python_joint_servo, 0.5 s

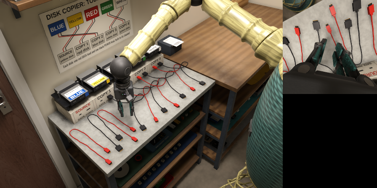R joints 113 33 60 108 -77 -68 -49, 704 -74 87, 1 1 -100, 90 44 2, 30. Torso joints 579. Camera 310 626 861, 31 -69 -65, -93 -35 -7
arm.servo_j([1.965, 0.577, 1.051, 1.886, -1.340, -1.184, -0.851])
arm.gripper.move(0.030)
torso.move(0.579)

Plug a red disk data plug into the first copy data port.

arm.servo_j([1.904, 0.554, 1.088, 1.928, -1.403, -1.183, -1.431])
